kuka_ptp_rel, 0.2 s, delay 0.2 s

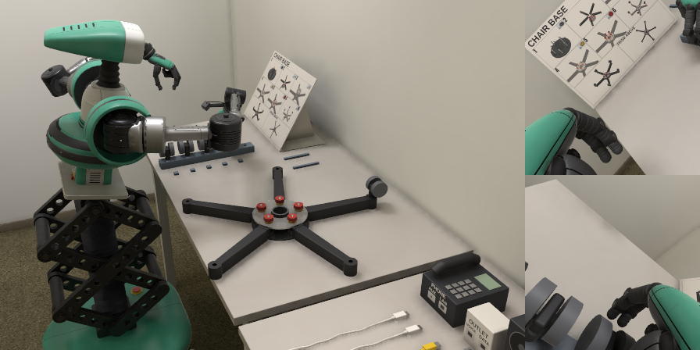R joints 97 15 -89 86 99 -54 -24, 481 138 68, 0 1 -100, 0 100 1, 67, tips 15 6 124, 23 88 125, 6 88 125, -10 40 66, -21 39 59. L joints 120 122 -86 124 100 -74 -12, 354 462 183, 0 1 -100, -97 25 0, 38, tips 15 -20 124, 24 -74 126, 6 -73 126, -10 -40 66, -22 -39 60. Torso joints 169. Base. Camera -103 -1796 954, 31 83 -46, 93 -37 -3

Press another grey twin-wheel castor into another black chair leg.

R: GRIP(56.8)
R: SET_thumb({thumb_x -0.2, thumb_y 6.3, thumb_z -0.1})
R: SET_index({index_x -0.1, index_y -6.6, index_z 0.0})
R: SET_middle({middle_x 0.0, middle_y -5.4, middle_z 0.6})
L: GRIP(38.1)
